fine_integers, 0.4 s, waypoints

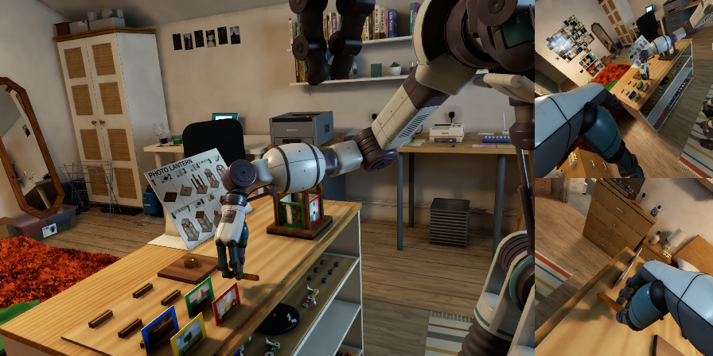R 573 -197 65, 0 0 -100, 21 98 0, 7, tips 21 44 153, 33 72 154, 8 70 154. L 247 454 572, 0 0 -100, -71 70 0, 119, tips 22 14 152, 30 -130 154, 6 -130 154. Base. Camera 294 758 568, 17 -95 -25, -98 -16 -8
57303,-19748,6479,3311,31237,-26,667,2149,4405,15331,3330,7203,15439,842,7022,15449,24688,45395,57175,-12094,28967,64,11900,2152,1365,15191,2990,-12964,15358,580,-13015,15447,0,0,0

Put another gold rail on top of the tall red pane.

52761,-29647,15357,-3309,31137,139,0,2362,6240,14749,3194,6384,15158,820,6192,15071,24701,45411,57188,-12096,28967,65,11900,2152,1365,15190,2990,-12960,15360,580,-13011,15448,-1,4,0
